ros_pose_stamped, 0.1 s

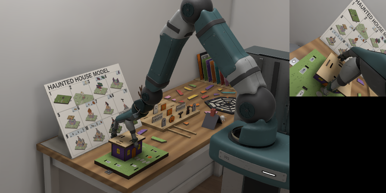R 70 -497 881, 0 1 -100, -1 -100 -1, 96, tips 14 -11 123, 21 104 125, 4 104 125. Base. Camera 1206 490 1620, -74 -58 -35, -63 78 3
pose: {position: {x: 0.0695, y: -0.4974, z: 0.8815}, orientation: {x: -1.000, y: 0.006, z: 0.000, w: 0.006}}
gripper: {position: 0.0960}
thumb: {thumb_x: 0.0145, thumb_y: -0.0109, thumb_z: 0.1233}
index: {index_x: 0.0211, index_y: 0.1041, index_z: 0.1248}
middle: {middle_x: 0.0039, middle_y: 0.1041, middle_z: 0.1252}
base: {forward: 0.0000, left: 0.0000, turn_left: 0.000}

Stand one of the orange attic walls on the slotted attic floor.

pose: {position: {x: 0.0694, y: -0.4975, z: 0.8840}, orientation: {x: -1.000, y: 0.003, z: 0.002, w: 0.006}}
thumb: {thumb_x: 0.0150, thumb_y: -0.0109, thumb_z: 0.1231}
index: {index_x: 0.0212, index_y: 0.1040, index_z: 0.1245}
middle: {middle_x: 0.0040, middle_y: 0.1049, middle_z: 0.1250}
base: {forward: 0.0000, left: 0.0000, turn_left: -0.001}
